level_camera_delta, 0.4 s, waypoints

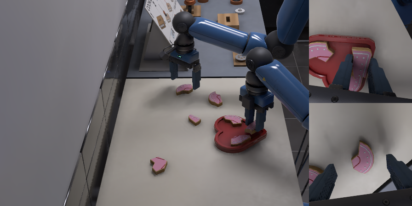R 53 965 1558, 0 100 -1, -71 0 70, 93. L 253 960 1276, -1 100 0, 61 0 -79, 31. Base. Camera 1014, -3 56 83, 100 6 0

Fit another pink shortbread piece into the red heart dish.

R502506504500498501475 L500502500500500500498 B500500500
